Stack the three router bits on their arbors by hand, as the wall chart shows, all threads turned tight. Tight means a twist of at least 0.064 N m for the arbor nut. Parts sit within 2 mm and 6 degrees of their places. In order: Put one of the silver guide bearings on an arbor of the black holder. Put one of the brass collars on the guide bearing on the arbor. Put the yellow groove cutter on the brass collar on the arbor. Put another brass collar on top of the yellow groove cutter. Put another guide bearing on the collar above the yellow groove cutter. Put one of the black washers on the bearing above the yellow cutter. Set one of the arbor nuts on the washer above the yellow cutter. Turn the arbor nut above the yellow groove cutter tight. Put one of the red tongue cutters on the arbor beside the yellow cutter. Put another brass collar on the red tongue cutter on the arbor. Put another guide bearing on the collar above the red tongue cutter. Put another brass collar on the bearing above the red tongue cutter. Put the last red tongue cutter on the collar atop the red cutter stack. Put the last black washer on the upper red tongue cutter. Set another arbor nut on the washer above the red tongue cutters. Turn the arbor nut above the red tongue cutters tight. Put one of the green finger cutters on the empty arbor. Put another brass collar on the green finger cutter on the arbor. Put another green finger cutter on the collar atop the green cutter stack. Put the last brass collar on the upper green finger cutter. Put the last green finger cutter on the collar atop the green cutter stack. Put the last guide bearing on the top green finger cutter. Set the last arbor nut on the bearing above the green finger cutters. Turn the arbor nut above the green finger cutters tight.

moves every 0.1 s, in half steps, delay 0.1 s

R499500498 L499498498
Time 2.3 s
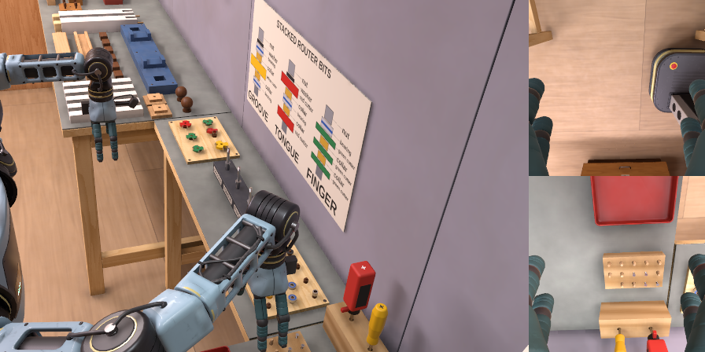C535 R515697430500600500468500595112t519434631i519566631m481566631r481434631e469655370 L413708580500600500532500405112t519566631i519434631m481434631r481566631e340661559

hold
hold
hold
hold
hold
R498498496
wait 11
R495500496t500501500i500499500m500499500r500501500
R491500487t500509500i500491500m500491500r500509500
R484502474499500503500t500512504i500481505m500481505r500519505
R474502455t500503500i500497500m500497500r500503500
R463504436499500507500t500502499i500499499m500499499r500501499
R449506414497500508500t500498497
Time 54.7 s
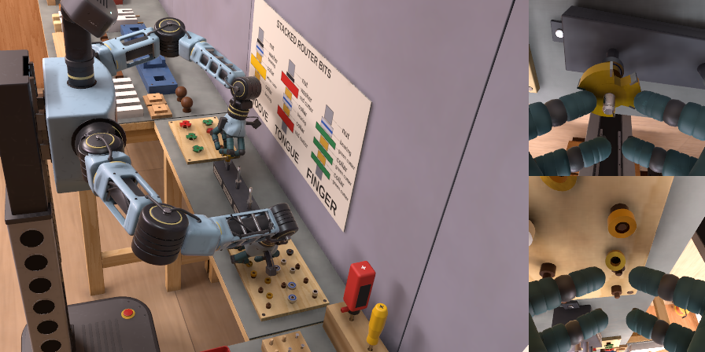C535 R512753528473586543408490462015t519485610i519516610m481515609r481485609e466682463 L490738619475596488547501412024t519519610i519479609m481488605r481512605e444670672

R494514505 L496514502
hold
L496500502500502500500
hold
R498498501
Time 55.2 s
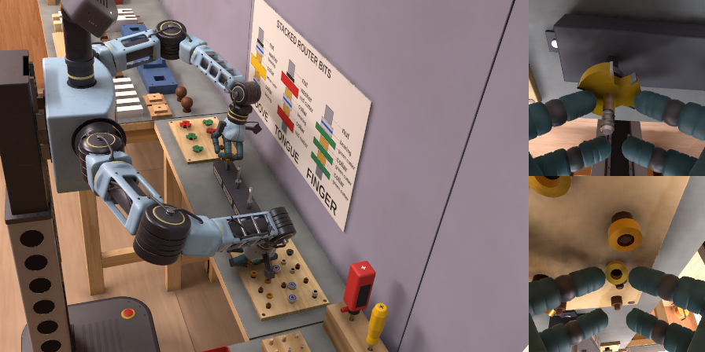C535 R511755529473586543408491461015t519485610i519516610m481515609r481485609e467683463 L490740620475596489541501409024t519519610i519479609m481488605r481512605e444671671

L498500501
hold
Rt500505499i500494499m500495500r500505500 Lt500497498i500506497
Lt500501500i500501500
Rt500505500m500495500r500505500 Lt500502500i500498500m500498500r500502500
Rt500505500i500495500m500495500r500505500 Lt500505500i500496500m500495500r500505500
Rt500499500i500501500m500495500r500505500 Lt500507501i500494502m500490502r500510502
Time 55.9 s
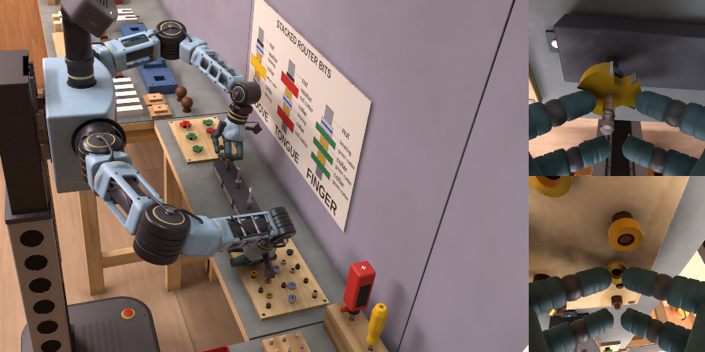C535 R511755529473586543408491461006t519489610i519511609m481509609r481491609e467682463 L490740620475596490541501409028t519521610i519477609m481487605r481513605e444671671

Rm500495500r500505500 Lm500490503r500510503
Rt500502498i500498498m500500499r500500499 L496498502t500502500i500499501m500492504r500508504
Rt500504498i500495497m500498497r500502497 Li500501499m500495503r500505503
Rt500506497i500493496m500496495r500504495 Lm500497502r500503502
Ri500492496m500495496r500505496 Lm500498501r500502501
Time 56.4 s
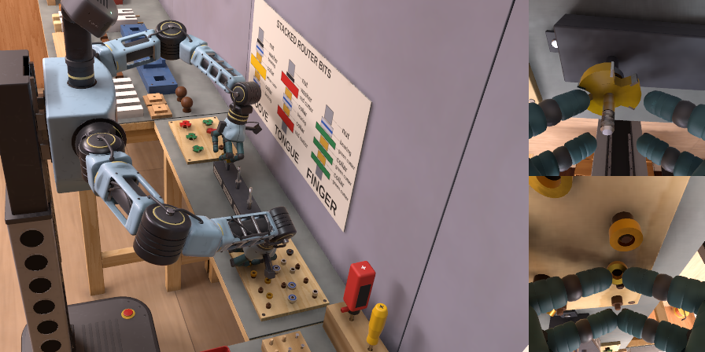C535 R511755529473586543408491461006t519490609i519512609m481507608r481494608e467682463 L490740620475596490541501409035t519526610i519474610m481476609r481524609e444671671

hold
Ri500492495
hold
hold
R498490501 L498484501
R497480504500502500500 L498466501
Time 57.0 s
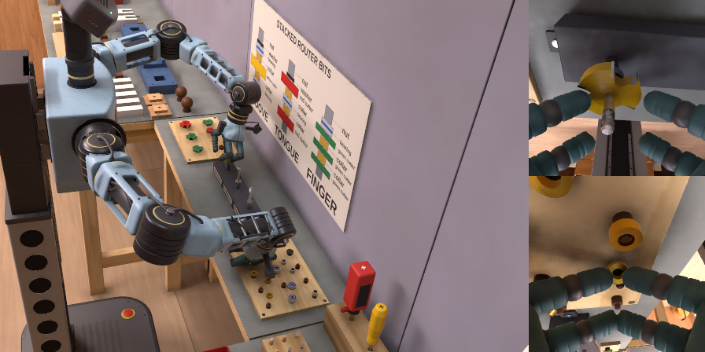C535 R511755529473586542408491461006t519490609i519512610m481506607r481494607e467682463 L490740620475596490541501409035t519526610i519475610m481475609r481525609e444671671

R497462511497504499500 L497446504500498500500
R494448523496506497500 L495436507500496500500
R491444552491514496500e507482505 L491448522498486501500e494484505
R486446582488522495500e522478516 L486470543498476501500e471486531
R482448613483530493500e542472533 L482498570496460502500
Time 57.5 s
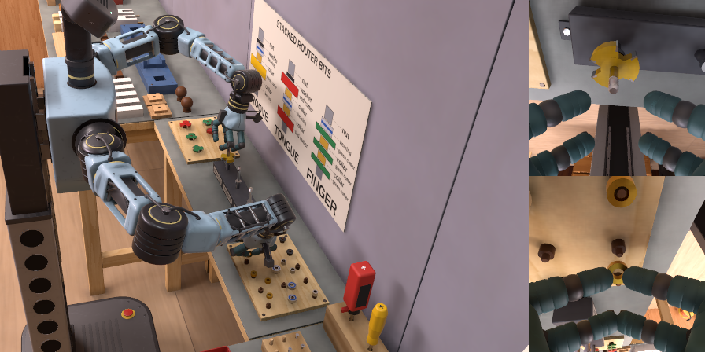C535 R510747534477588541406491467006t519490609i519512610m481506607r481494607e467680463 L489730621475596488545501411035t519526610i519475610m481475609r481525609e441666674

R478444633480534492500 L477516595495448503500
R476442645478538491500 L473534617493434504500
R475442648476540492500 L471542632493426504500
R474448651477542494500e586442622 L469548642492420502500
R473458653475544495500e580436648 L470548643492420502500
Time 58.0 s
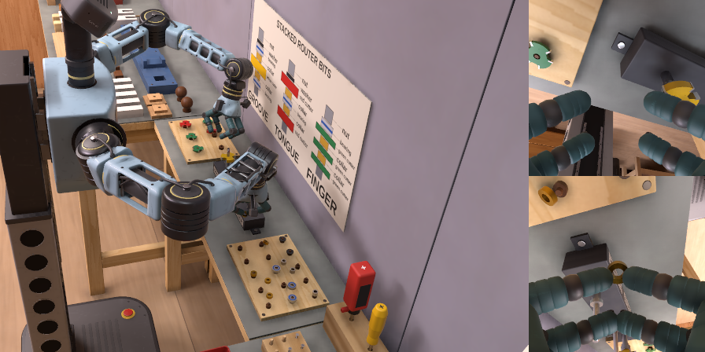C535 R506734566493596528400494497006t519490609i519512610m481506607r481494607e482671479 L484736646483595473583498444035t519526610i519475610m481475609r481525609e423670690

R474472655474544498500e570440671 L470548643491420500500
R472480656474546498500e552452689 L473546640493424499500
R473486658473546500500e531464696 L476542627493430499500
R474490655474546502500e509480700 L479538608496442500500
R476492650475544504500e489498697 L484534578497458499500
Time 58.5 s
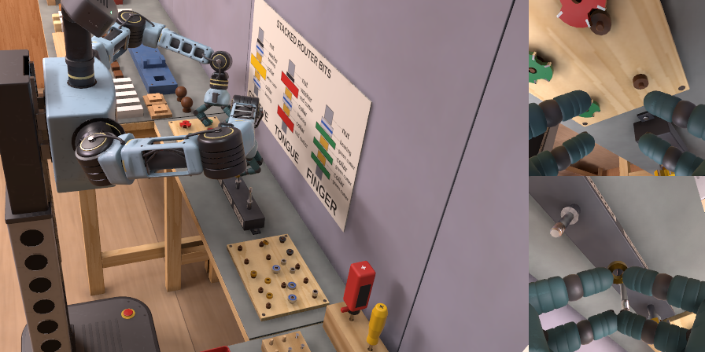C535 R502730595500599510404497527006t519490609i519512610m481506607r481494607e493661519 L480745673500593462600496491035t519526610i519475610m481475609r481525609e404677698

R476496641478542505500e470512686 L490532550500472500500
R477496622480538506500e457520662 L495522525
R480500600485532506500e452528637 L497510508502494499500
R486508568491524505500t500504498i500491493 L497502499
R491518543495516503500
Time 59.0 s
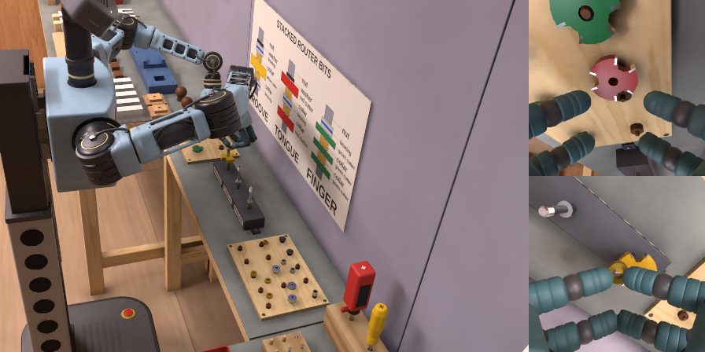C535 R497729623497600494415500553006t519490609i519512610m481506607r481494607e484664553 L479750682507592462600496508035t519526610i519475610m481475609r481525609e401678699

R497516520
hold
R499502498
hold
hold
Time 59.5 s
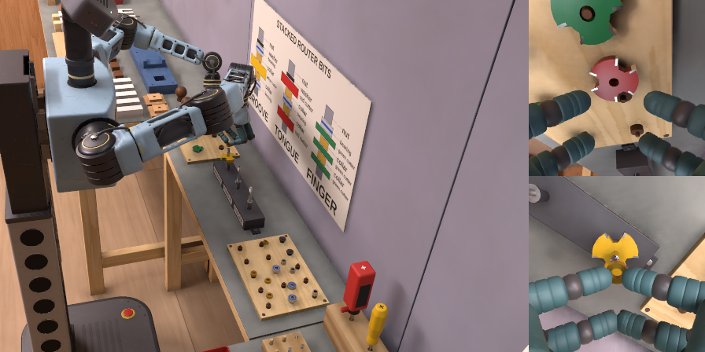C535 R496732627495600492418500557005t519489610i519511609m481506607r481494607e483667556 L478750682507592462600496508035t519526610i519475610m481475609r481525609e401678699

hold
hold
Rt500505496i500493495
R499500494 L499498494
L501496493
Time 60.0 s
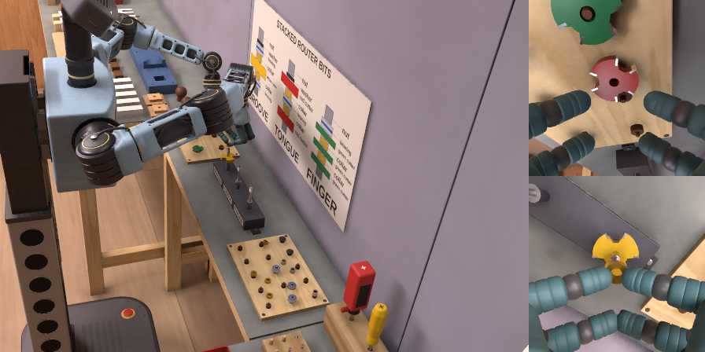C535 R496732627495600493418500557006t519489610i519511609m481506607r481494607e483667556 L478750682507592462600496508035t519526610i519475610m481475609r481525609e401678699

hold
hold
hold
R498502496493500495500
R498504496487500489500
R498506496
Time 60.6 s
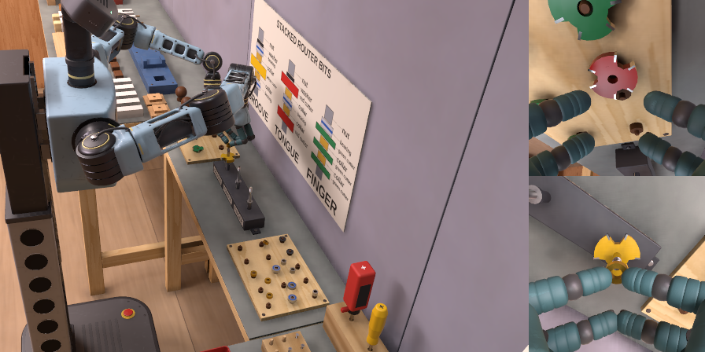C535 R497732626497600491418503557006t519489610i519511609m481506607r481494607e482667558 L479750681507592462600496508035t519526610i519475610m481475609r481525609e401678699

R498506496493502495500
R500510496496510497500
R502512495499520498500
R504512494500526500500
R502510495502526499500
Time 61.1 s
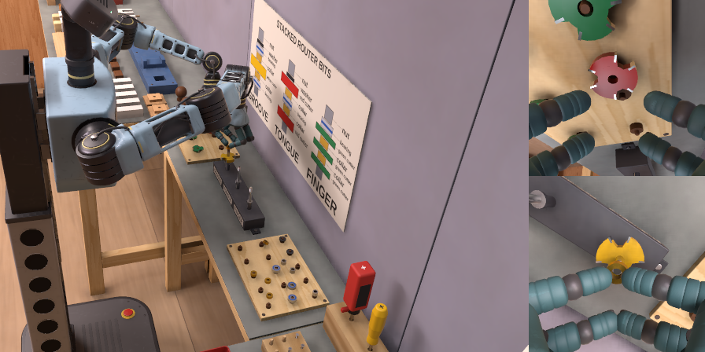C535 R497734626500599486422509562006t519489610i519511609m481506607r481494607e481668559 L479750681507592462600496508035t519526610i519475610m481475609r481525609e401678699

R500506496500518500500
R500502496500510500500
Rt500506496i500493497
hold
hold
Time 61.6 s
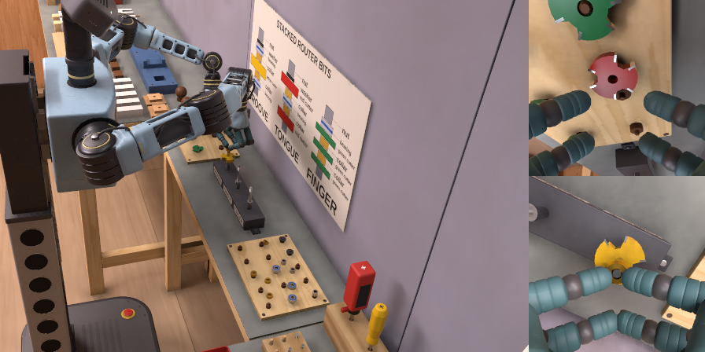C535 R497735626498599486429508570006t519490610i519511609m481506607r481494607e481669559 L479750682507592462600496508035t519526610i519475610m481475609r481525609e401678699

R499504494502516499500
R501508493502532499500i500492494e501500502
R502512490500554500500
R503512489500568500500
R503512487500570500500
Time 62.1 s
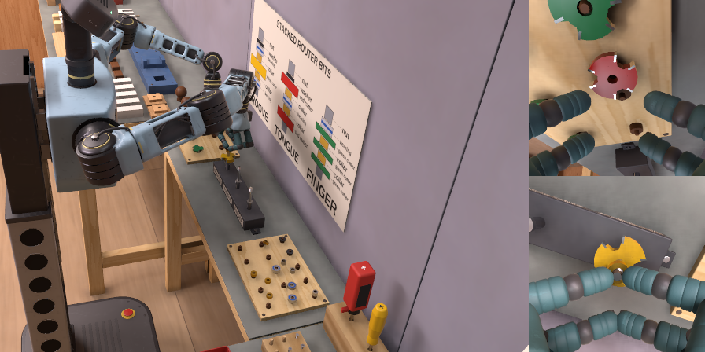C535 R498737625495599487445508583005t519490609i519512610m481506607r481494607e482669558 L479750681507592462600496508035t519526610i519475610m481475609r481525609e401678699

R503516487500564500500
R502518490500550500500
R500520491500536500500
R499516494e500502500
hold
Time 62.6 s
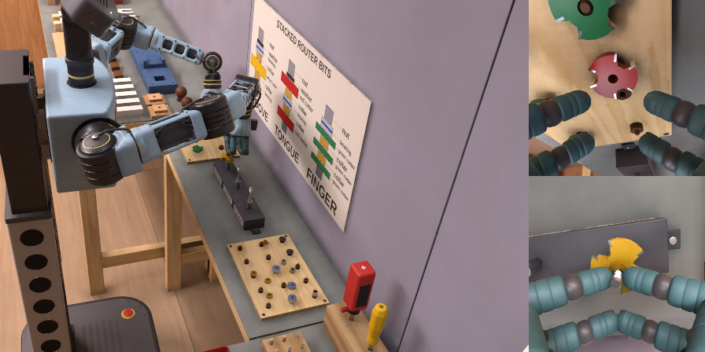C535 R498740623490599490482508598006t519490609i519512610m481506607r481494607e484670556 L479750681507592462600496508035t519526610i519475610m481475609r481525609e401678699

hold
hold
R498502496499500498500
hold
hold
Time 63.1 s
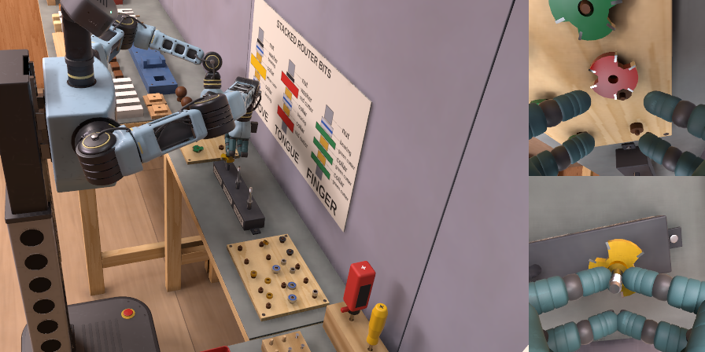C535 R498741623490599490484508598006t519490610i519511609m481506607r481494607e484669556 L479750681507592462600496508035t519526610i519475610m481475609r481525609e401678699

hold
R499500498t500503498i500496498m500498499r500502499
R499498498t500501500i500500501m500499500r500499500
R499496498t500498500i500502500m500502500r500498500
R499492498t500495500i500505500m500504500r500496500
R498482496t500492500i500508500m500509500r500491500
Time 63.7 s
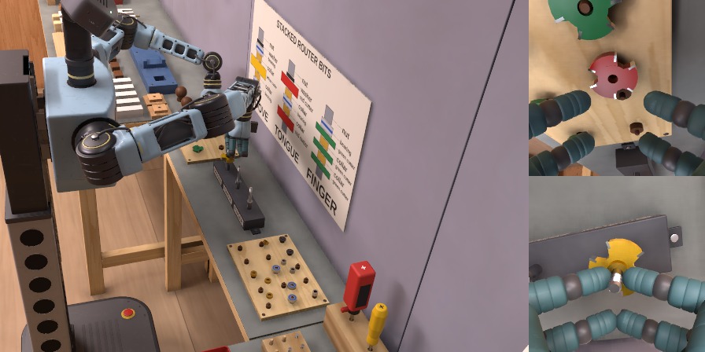C535 R498740623491599490484508598009t519488610i519513609m481508608r481492608e483669556 L479750681507592462600496508035t519526610i519475610m481475609r481525609e401678699

R498466496t500494499i500505500m500509501r500491501
R498450492
R503442487502498499500t500500499m500504501
R509452469502494499500
R517470446503490496500
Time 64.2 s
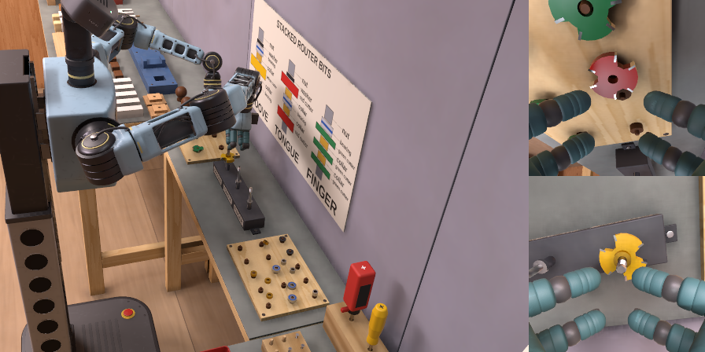C535 R499731621492599491482508598019t519482609i519518609m481517609r481483608e484665553 L479750682507592462600496508035t519526610i519475610m481475609r481525609e401678699

R528486418504486494500e529468425
R535498394504484494500e530468401
R542502372504480491500e529470382
R547504359504478491500e523478366
R550506353506474490500e515486359
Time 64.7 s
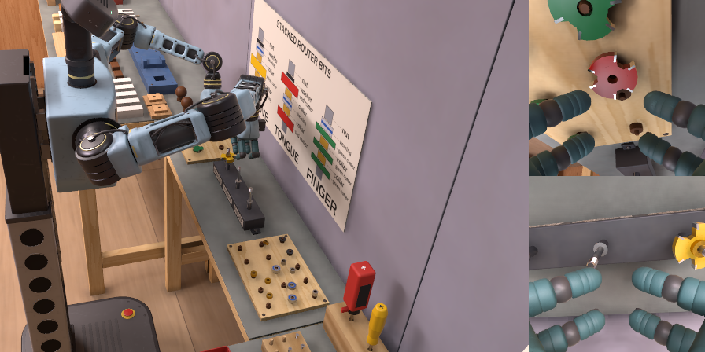C535 R507730600498600493471506595019t519482609i519518609m481517609r481483609e491658530 L479750681507592462600496508035t519526610i519475610m481475609r481525609e401678699

R550506348506474490500e503494357
R550506348506474490500e491502356
R548510349507476492500e481512359
R549522351505476493500e473522365
R548534354507476492500e465534372
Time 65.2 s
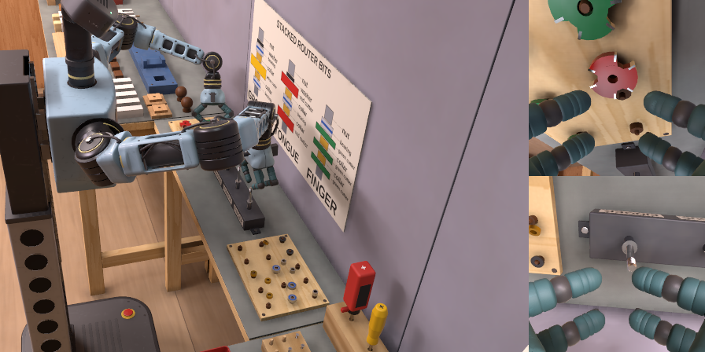C535 R518732569506600500454503589019t519482609i519518609m481517609r481483609e489658499 L479750681507592462600496508035t519526610i519475610m481475609r481525609e401678699

R548544354507476492500e459544382
R548548356507476492500e450554386
R545550360507476492500e449564400
R543550365505478493500e447558415
R537544380505482493500e449544432
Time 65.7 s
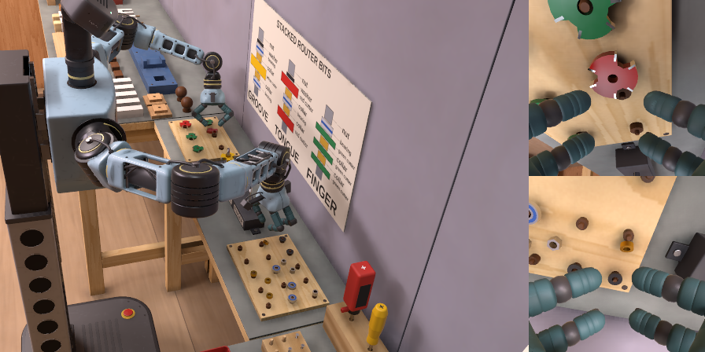C535 R529743537511599509438500578019t519482609i519518609m481517609r481483609e478670475 L479750681507592462600496508035t519526610i519475610m481475609r481525609e401678699

R533540398504484494500 L497500499
R522536425502488495500
R516534452501492497500e484526481
R507524474
hold
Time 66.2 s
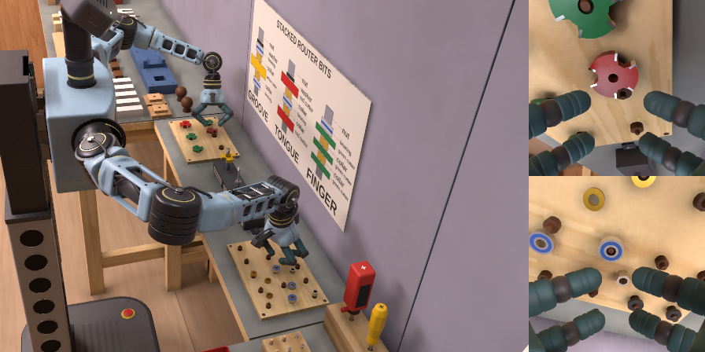C535 R533750524512599512432500574019t519482609i519518609m481517609r481483609e472676467 L479750681507592462600496508035t519526610i519475610m481475609r481525609e401678699

hold
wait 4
R498498501
R497498504
hold
hold
